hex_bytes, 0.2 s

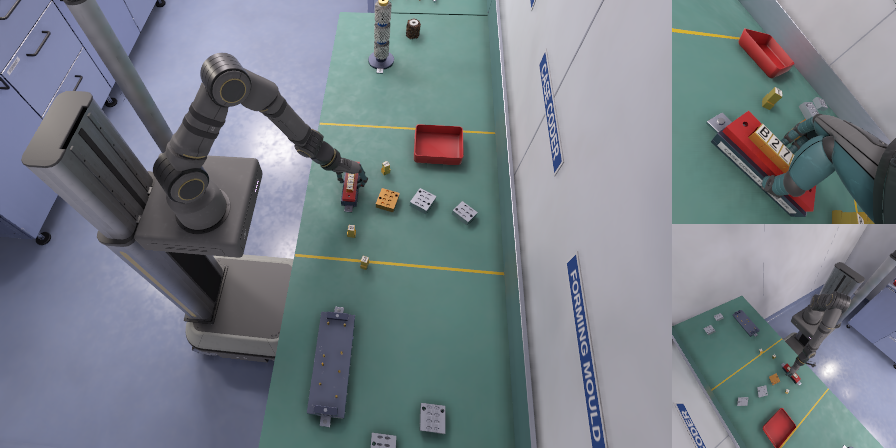R -19 1104 766, 1 100 1, 99 -1 -11, 42, tips 10 11 104, 15 66 105, -1 64 104. Base. Camera 1142, -5 87 49, 100 6 0

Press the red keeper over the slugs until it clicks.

7F57EA6F28008008005518127F080382083E7FC82F848800800800800
